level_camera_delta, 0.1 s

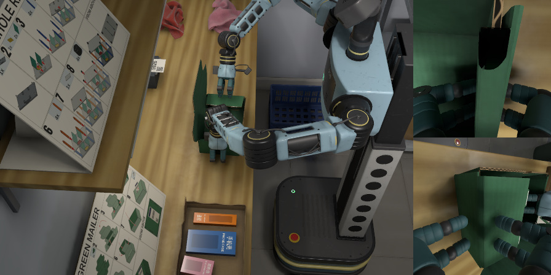R 26 1370 1275, -8 80 -59, -11 -60 -79, 32, tips 19 -25 109, 19 23 108, -19 24 108, -19 -25 110. L -3 1442 1063, 0 100 0, -8 0 -100, 5, tips 19 11 106, 19 -10 106, -19 -12 106, -19 8 108. Base. Camera 2235, -3 78 62, 100 3 0

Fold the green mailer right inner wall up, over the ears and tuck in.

R499527495534500495501t500501500i500503501m500501502r500499500 L501508500500500499495t500498498i500505496m500507495r500491493 B500500500
